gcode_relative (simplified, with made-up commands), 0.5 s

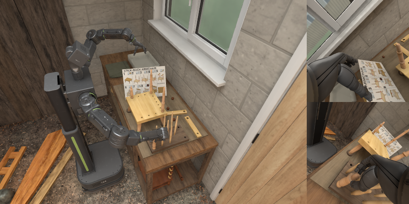R 438 -390 158, 0 0 -100, 0 100 0, 26, tips 12 20 104, 18 58 106, 4 59 105, -11 59 102, -23 61 91. L 562 235 495, 0 0 -100, -100 0 0, 81, tips 13 10 103, 18 -89 104, 3 -90 105, -11 -90 102, -24 -88 86. Base. Camera 113 -1102 1243, 29 67 -68, 92 -38 2

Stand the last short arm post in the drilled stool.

T1 G91 G1 X0.0 Y0.0 Z0.0 A0.0 B0.0 C0.0 S7.2
T1 M100 (thumb) 0.0 8.4 -0.1
T1 M100 (index) 0.0 -12.1 0.1
T1 M100 (middle) 0.0 -9.6 0.1
T1 M100 (ring) 0.0 -11.0 0.1
T1 M100 (little) -0.2 -9.3 0.1
